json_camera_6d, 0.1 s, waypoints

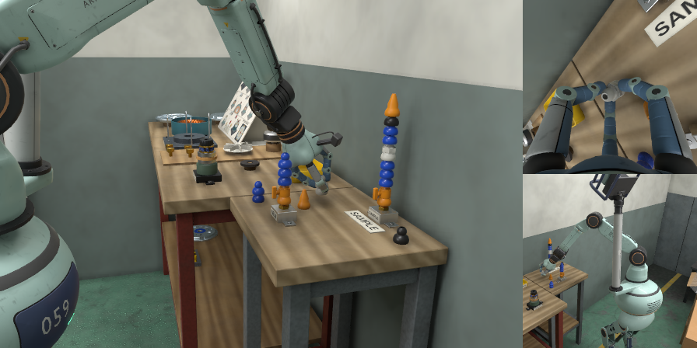R 143 18 1057, 48 69 54, -68 68 -27, 22, tips 0 -16 146, 19 11 146, -16 10 146. Base. Camera 1162, 1 -96 -28
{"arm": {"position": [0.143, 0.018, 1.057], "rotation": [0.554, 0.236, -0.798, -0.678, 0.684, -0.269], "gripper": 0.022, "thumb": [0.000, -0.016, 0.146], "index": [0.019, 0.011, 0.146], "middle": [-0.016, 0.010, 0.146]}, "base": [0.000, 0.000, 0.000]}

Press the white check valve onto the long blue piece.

{"arm": {"position": [0.133, -0.008, 1.039], "rotation": [0.495, 0.251, -0.832, -0.713, 0.664, -0.224], "gripper": 0.008, "thumb": [0.000, -0.007, 0.141], "index": [0.006, 0.003, 0.139], "middle": [-0.004, 0.002, 0.140]}, "base": [0.000, 0.000, 0.000]}
